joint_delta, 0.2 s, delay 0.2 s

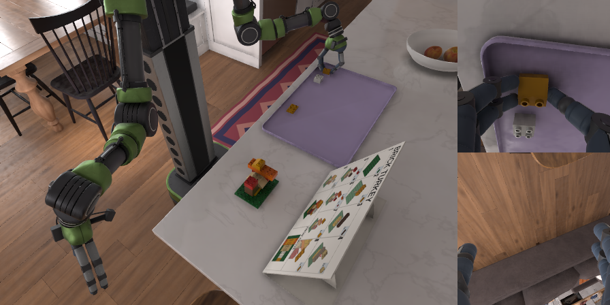R joints 55 29 88 -32 -114 -54, 386 -744 183, 27 -40 -88, 94 -6 32, 126, tips 0 -75 146, 12 74 147, -12 74 147. L joints 48 2 98 37 -80 140, 417 454 24, 1 -26 -97, 100 4 0, 28, tips 0 22 145, 12 -24 146, -12 -23 146. Torso joints 764. Base. Camera 827 -682 872, -43 45 -78, 78 63 -7

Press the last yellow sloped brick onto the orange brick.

R501500500500500500500i500500500m500500500 L493497537504469509484t500489496i500511497m500512496 B500500500
